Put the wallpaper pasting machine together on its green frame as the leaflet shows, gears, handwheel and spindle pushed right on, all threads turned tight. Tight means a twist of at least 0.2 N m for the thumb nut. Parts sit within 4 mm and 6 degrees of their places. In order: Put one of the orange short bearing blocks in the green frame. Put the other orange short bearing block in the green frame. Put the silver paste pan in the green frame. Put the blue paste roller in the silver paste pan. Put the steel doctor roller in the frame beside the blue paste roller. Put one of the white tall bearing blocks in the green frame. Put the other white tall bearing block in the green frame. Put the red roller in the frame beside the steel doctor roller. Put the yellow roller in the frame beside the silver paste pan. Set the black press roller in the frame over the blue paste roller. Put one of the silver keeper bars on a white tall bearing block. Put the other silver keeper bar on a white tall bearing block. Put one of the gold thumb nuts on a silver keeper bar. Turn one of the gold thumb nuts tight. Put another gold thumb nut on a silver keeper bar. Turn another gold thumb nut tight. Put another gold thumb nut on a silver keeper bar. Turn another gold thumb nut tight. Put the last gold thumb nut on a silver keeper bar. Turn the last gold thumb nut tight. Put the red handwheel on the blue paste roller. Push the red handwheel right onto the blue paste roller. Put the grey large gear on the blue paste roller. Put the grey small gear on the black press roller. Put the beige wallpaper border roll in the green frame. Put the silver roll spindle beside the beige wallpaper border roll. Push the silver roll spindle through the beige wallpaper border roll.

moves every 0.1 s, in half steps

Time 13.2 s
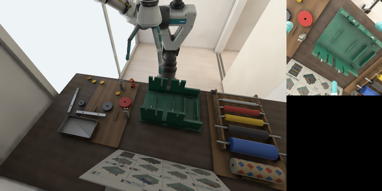C551 R505584369500600500600500491175t500404700i583548700m417548700e439526427

R503498503
R494500513500502500500t500506500i495497500m505497500
R480504530500504503500t500512500i490494500m510494500
R455510556500508503500t500512500i490494500m510494500
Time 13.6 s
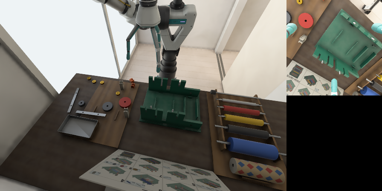C551 R503584371499600500600501490160t500414700i575543700m425543700e438527428

R432516584500512506500t500511500i491495500m509495500
R418528601500516506500t500511500i490495500m510495500
R414542608502518507500t500511500i491495500m509495500
R425564596502516507500t500511500i491495500m509495500e427560577
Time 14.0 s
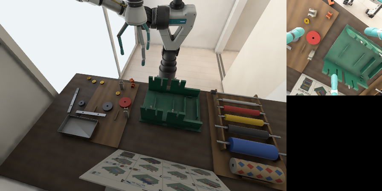C551 R489590387497600500598503482132t500428700i563537700m437537700e426533440

R441588576502512507500t500511500i491494500m509494500e437564562
R462614552t500511500i491494500m509494500e445582532
R480638530503504503500t500511500i490494500m510494500
R491654514t500511500i490495500m510495500
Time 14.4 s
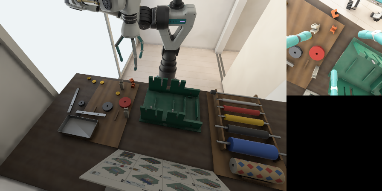C551 R482609395494600501597506477103t500443700i551529700m449529700e417544447

R498664509t500511500i490495500m510495500
R500662506t500512500i490494500m510494500
R502656504t500512500i490494500m510494500e486554488
R503632503t500512500i490494500m510494500
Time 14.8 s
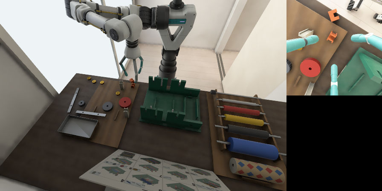C551 R482635395494600502597506477073t500459700i538522700m462522700e414555444

R503602503t500505500i489494500m511494500
R503564503t500505500i495497500m505497500
Rt500501500i499500500m501499500
R502512504t500512498i488493497m512493497
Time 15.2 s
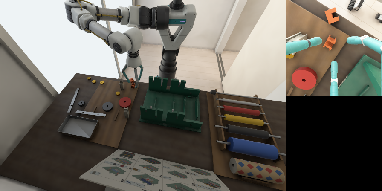C551 R482646395494600502597506477058t500465700i531518700m469518700e413558442

Rt500502499i498499499m502499499
Rt500509498i488493497m512493497
Rt500495501i505503501m495503501
Rt500496501
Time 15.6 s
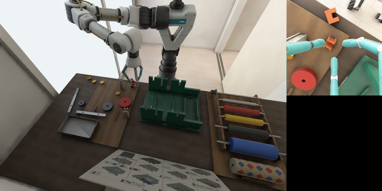C551 R482646395494600502597506477045t500470699i524514698m476514698e413559442

Ri507504502m493504502
R504496501
R504494501
hold
hold
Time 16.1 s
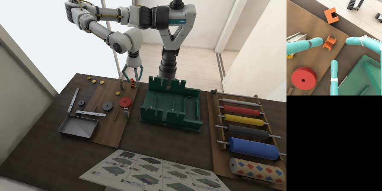C551 R482646395494600502597506477054t500467699i529517700m471517700e413559442

hold
Ri498499500m502499500
Ri485491501m515492501
Rm515492501
Ri485491499m515491499
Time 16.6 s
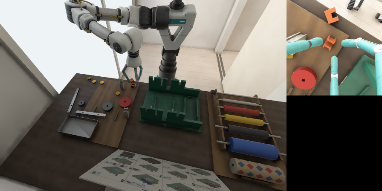C551 R482646395494600502597506477036t500467699i517510701m483510701e413559442

Rm508495499
hold
hold
hold
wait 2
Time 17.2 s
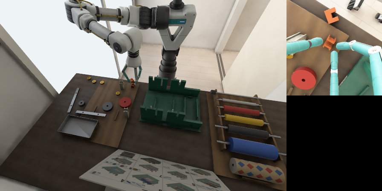C551 R482646395494600502597506477024t500467699i510506699m491505700e413559442

R502514501499502502500
R503530500
R503542500e494532492
R503542500
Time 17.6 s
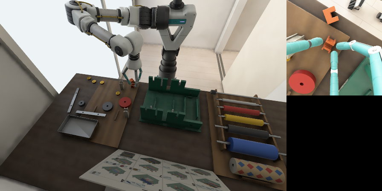C551 R482651395494600501597506476024t500467699i510506699m491505700e414560441

R502528501
hold
hold
hold
hold
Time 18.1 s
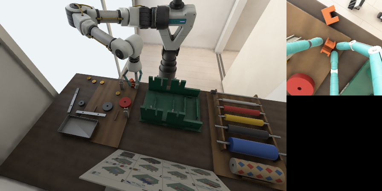C551 R482654395494600501597506476024t500467699i510506699m491505700e413563440

Rt500510501
hold
Rt500511501
Rt500512499
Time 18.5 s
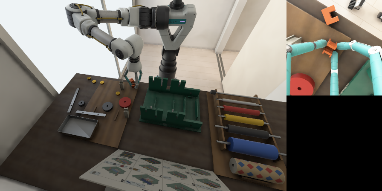C551 R482654395494600501597506476018t500476701i510506699m491506700e413563440

Rt500513499
Rt500514499i499498501m500498500
Rt500515497i499495501m500495499
Rt500519494i499492500m500492498
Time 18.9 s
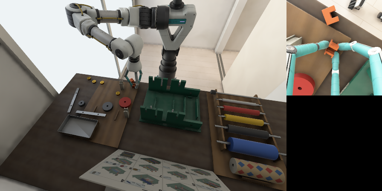C551 R482653395494600501597506476017t500482702i510509701m490509700e413563440

Rt500521493i499489498m500489497
Ri498486497m500486497
hold
hold
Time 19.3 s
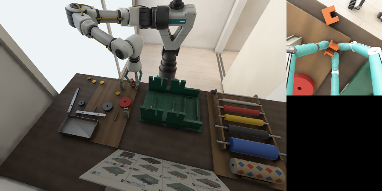C551 R482654395494600501597506476016t500483702i509508700m490508699e413563440

R502480501
R503460500
R508440494498494499500
R516432484497486500500
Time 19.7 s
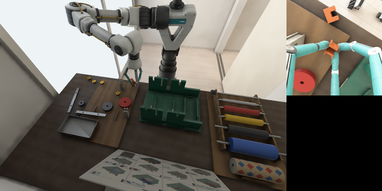C551 R482648394494600501597506478016t500483702i509509701m490508699e413562441

R535434456495466503500
R552440429492446506500e543452437
R570442402488426508500e556444421
R577442390486416507500
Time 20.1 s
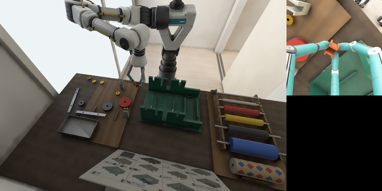C551 R490638382492600494599509507016t500483702i509509701m490508699e419554432

R581440385485412508500
R582440384485410508500
R582440381485410508500
R581440382484408507500e556482443
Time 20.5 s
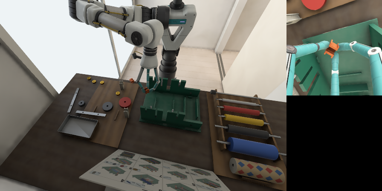C551 R503629362493598483583515553016t500483702i509509701m490508699e430548419

R579442381484408507500e554484448
R578442383484408507500
R575444386484412507500
R570450395485420506500
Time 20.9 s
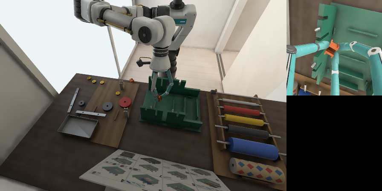C551 R514621344499597475552522583016t500483702i509509701m490508699e440545410

R555472419488438505500
R538496446490458502500
R520522473493476502500
R509534489
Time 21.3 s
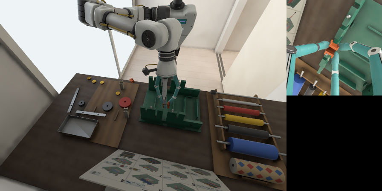C551 R522619333505595470525528593016t500483702i509509701m490508699e445547405

R504530498
hold
hold
hold
hold
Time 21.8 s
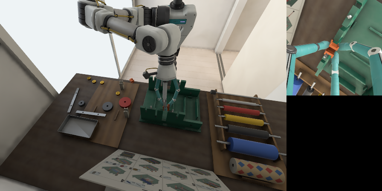C551 R522623332506595470524528593016t500483702i509509701m490508699e445549404

R502498504500498503500
R500498506
R500496506499496504500
R500496503500498503500
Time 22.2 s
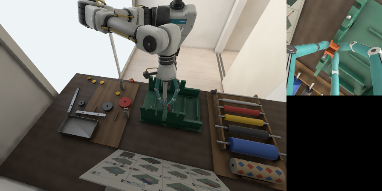C551 R522623333505595470522529593016t500483702i509509701m490508699e445549404

R500496503
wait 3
R503498503
R503500503
R503502503499500502500
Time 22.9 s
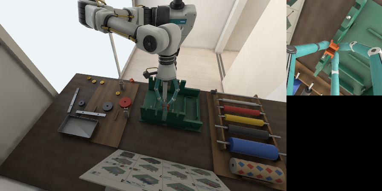C551 R522623333504595470522528593016t500483702i509509701m490508699e445549404

R502504501
R502506501
hold
hold
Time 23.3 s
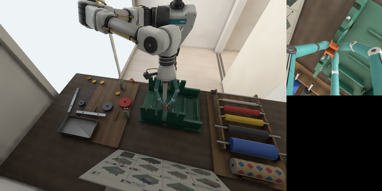C551 R522624333504595470521529593016t500483702i509509701m490508699e445549404

R499500502
R497500500
hold
R500500500
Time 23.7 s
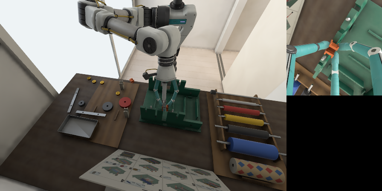C551 R521624333504595470522529593016t500483702i509509701m490508699e445549404

R503500500506500502500
R503502497512500505500
R504502495516500506500
R505504494518500507500
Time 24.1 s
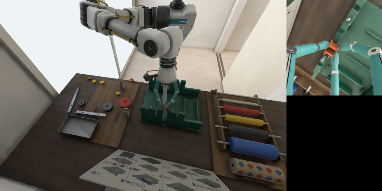C551 R521624332502597475521524595016t500482702i509508700m490508699e447550403

R505506494519500508500
R505510494521500510500
R507512495519500508500t500509497i501496499m501497500
R507516495518500507500t500515495i501494499m502494500
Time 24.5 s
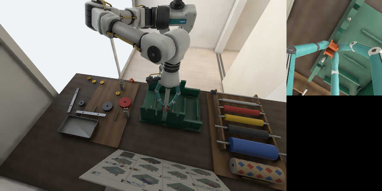C551 R522625332498599485520515597016t500482702i509508700m490508699e453550398

R505520497516500506500t500520493i502491498m503492500
R502498501498500499500t500520493i502488498m503489499
Rt500520493i501484498m502486498
Ri499483498m501483497
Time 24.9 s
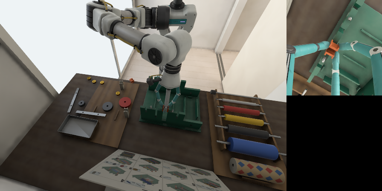C551 R522625332498599487520513597016t500483701i510508699m491509701e455550397

R500498503497500500500
hold
hold
R502490504
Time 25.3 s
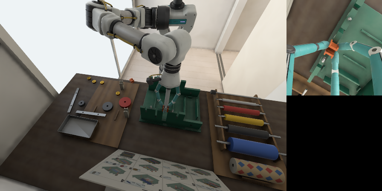C551 R522625332497599486520514597016t500482701i510508700m491508701e454550398

R502484504496500499500
R502480507493500496500
R501484508487498494500
R501490508484498494500
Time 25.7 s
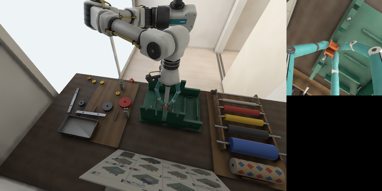C551 R522623332499598482520518596016t500482701i510507700m491508701e452549399

R501498511480498493500
R501500511480500493500
R501502511482500493500
R501500508488500495500
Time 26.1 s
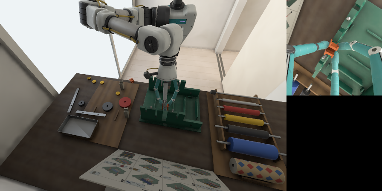C551 R522623333503596471521527594016t500482701i510507700m491508701e447549403

hold
hold
hold
hold
R503498503500502494500
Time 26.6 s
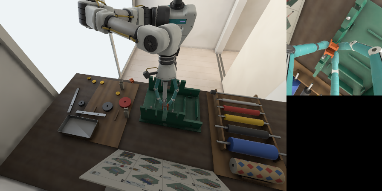C551 R522623333504595470521529593016t500482701i510507700m491508701e445549404

R503500503502504491500
R502500501
R502500501501502496500
hold
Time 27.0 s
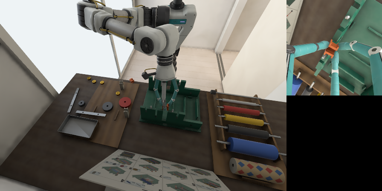C551 R522623333507595471524527593016t500482701i510507700m491508701e444551405

hold
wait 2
R502502501
R502504501
R502506501
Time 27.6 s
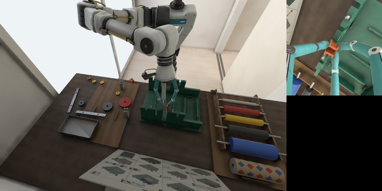C551 R522624333507595470524527593016t500482701i510507700m491508701e443551405

R502504501
R503502503
R502500501
R500500500
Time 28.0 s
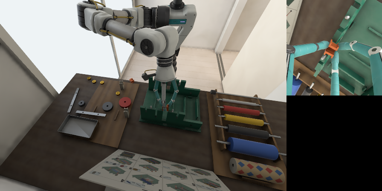C551 R522624333507595470524527593016t500482701i510507700m491508701e443551405

R498500499
hold
R500500500503500500500
R501502498509500502500
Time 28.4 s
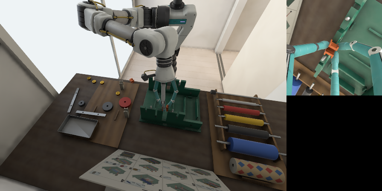C551 R521625333507595471524526593016t500482701i510507700m491508701e443552405

R504502495515500504500
R505504494518500507500
R505506494519500508500
R505510494519500508500
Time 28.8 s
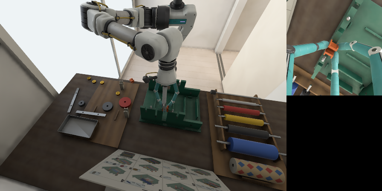C551 R522625332504598480523518596016t500482701i510507700m491507701e448552401

R505512494519500508500
R505516494519500508500
R502498501498500499500
hold
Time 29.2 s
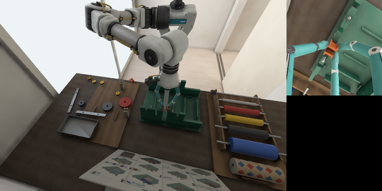C551 R522625332501599486523513596016t500481701i510507700m491507700e453552398

hold
hold
hold
hold
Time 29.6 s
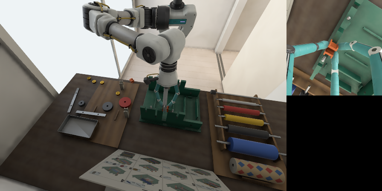C551 R522625332503599484523515596016t500481701i510507700m491507701e450552399

R502492501497500500500
R502484504496500499500
R500484506490500497500
R502486510485500496500
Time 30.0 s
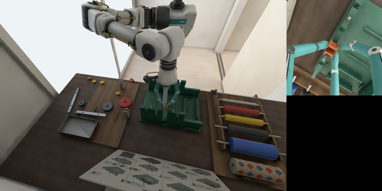C551 R522623332504598480523518596016t500481701i510507700m491507701e449551400

R501496511481500495500
R502500510480500493500
R502502510
hold
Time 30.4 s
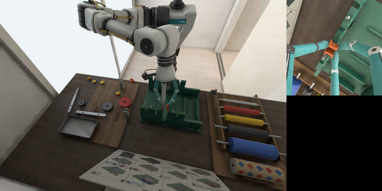C551 R522623333507596472524526594016t500481701i510507700m491507701e444551404

hold
hold
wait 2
R502500501498498499500
R502504501
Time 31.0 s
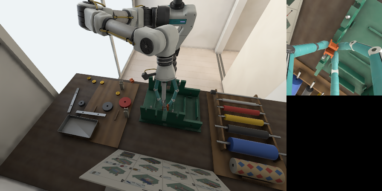C551 R522623333507595471524527593016t500481701i510507700m491507701e443552405

R502506501
R503506503
R503504503
R502502501
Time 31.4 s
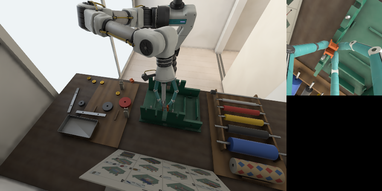C551 R522625333508595470523527593016t500481701i510507700m491507701e443552405

R500500500
R498500499
hold
R500500500
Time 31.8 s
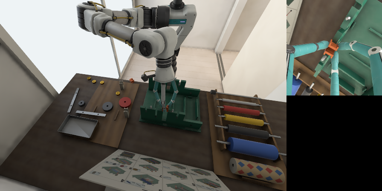C551 R522625332508595470523527593016t500481701i510507700m491507701e443553405

R500500500506500502500
R501502498510500503500
R503504497516500506500
R504504495519500508500
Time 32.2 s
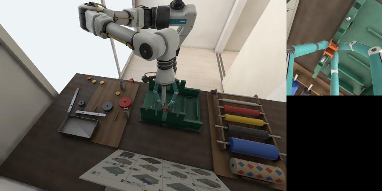C551 R522626332506597476523522595016t500481701i510507700m490507701e445553403

R504504495519500508500
R504506495519500508500
R504508495519500508500
R505510497518500507500
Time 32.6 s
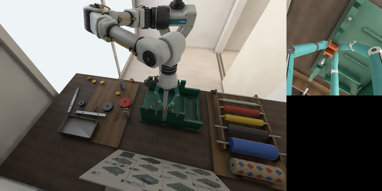C551 R522627332502599487522512597016t500481701i510507700m490507701e451553399

R505512497516500506500
R506512500512500505500
hold
hold
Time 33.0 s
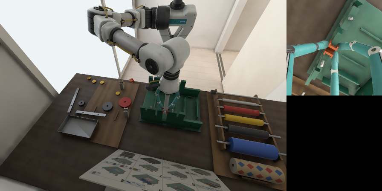C551 R522629332500600494522506597016t500481701i510507700m490507701e455554396

hold
hold
R503514503
R503530503
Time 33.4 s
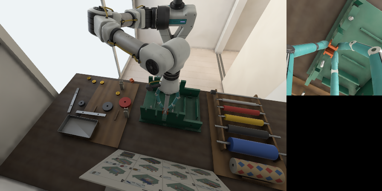C551 R522629332499600493522507597016t500481701i510507700m490507701e455555395

R502544501
R502550501e495522496
R500550503
R503550503
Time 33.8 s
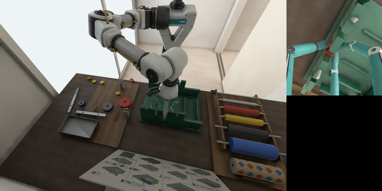C551 R522637332500600493522506597016t500481701i510507700m491507701e455558394

R500548503
R503544503
R503534503
R503524503
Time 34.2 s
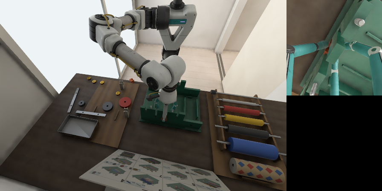C551 R522645332499600494522506597016t500481701i510507700m491507701e455561394

hold
hold
R500500503
hold
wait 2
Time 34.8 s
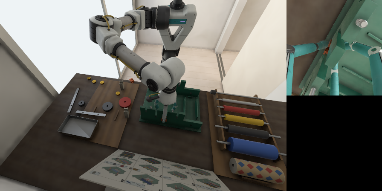C551 R522647332500600493522507597016t500481701i510507700m490507701e455562393

Rt500489500i502500500m497500499
Rt500490499i504500499m496500497
Rt500492498i505500499m493501498
Rt500489499i505500499m494501498
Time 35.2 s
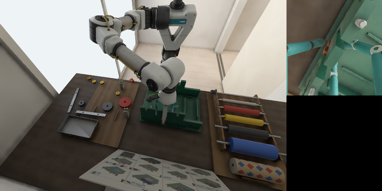C551 R522647332499600494522506597028t500471699i514507699m485507698e455562393

Rt500490501i502500500m499500501
Rt500494501i499500500m503499501
Ri497500501m504499502
Rm503499501
